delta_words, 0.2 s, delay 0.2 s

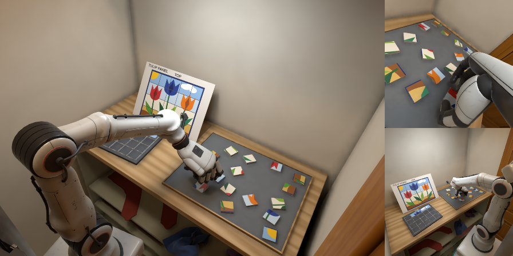R 70 809 705, 4 99 12, 91 2 -41, 30, tips 23 31 157, 23 102 159, 9 62 105, -14 57 94, -30 55 85. Base. Camera 858, 2 62 78, 100 -4 0

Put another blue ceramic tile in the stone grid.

R right 73 near 72 ccw 1 tipright 1 close 1t500500500i500500500m500500500r500500500l500500500
